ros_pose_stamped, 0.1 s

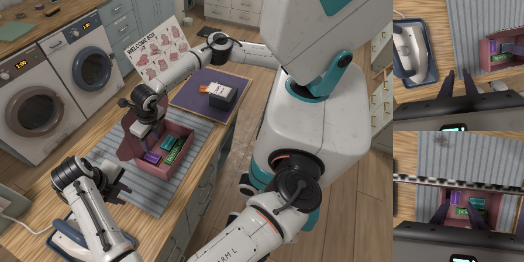R 512 108 123, 14 -1 -99, -11 -99 0, 53. L 478 328 142, -1 -21 -98, -7 -98 21, 26. Base. Camera 159 460 791, 25 -56 -79, -92 -38 -2
right_pose: {position: {x: 0.5117, y: 0.1078, z: 0.1226}, orientation: {x: 0.996, y: -0.054, z: 0.072, w: 0.003}}
right_gripper: {position: 0.0529}
left_pose: {position: {x: 0.4784, y: 0.3277, z: 0.1419}, orientation: {x: 0.994, y: -0.033, z: -0.002, w: 0.104}}
left_gripper: {position: 0.0264}
base: {forward: 0.0000, left: 0.0000, turn_left: 0.000}

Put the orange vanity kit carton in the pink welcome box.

right_pose: {position: {x: 0.5052, y: 0.0802, z: 0.1269}, orientation: {x: 0.989, y: -0.129, z: 0.069, w: 0.009}}
left_pose: {position: {x: 0.4786, y: 0.3275, z: 0.1419}, orientation: {x: 0.994, y: -0.033, z: -0.002, w: 0.103}}
